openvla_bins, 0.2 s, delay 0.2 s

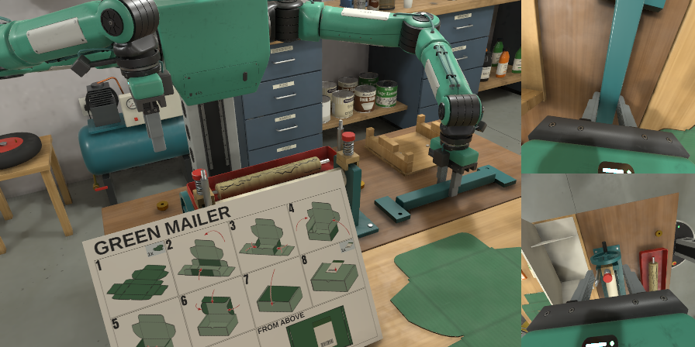R -188 -65 772, 7 86 51, -37 -45 81, 54. L 470 35 1081, 8 86 51, 37 45 -81, 32. Base. Camera 1420, -8 -86 -51

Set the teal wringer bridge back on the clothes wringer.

128 128 128 128 128 128 125 125 95 109 128 128 128 0 128 128 128
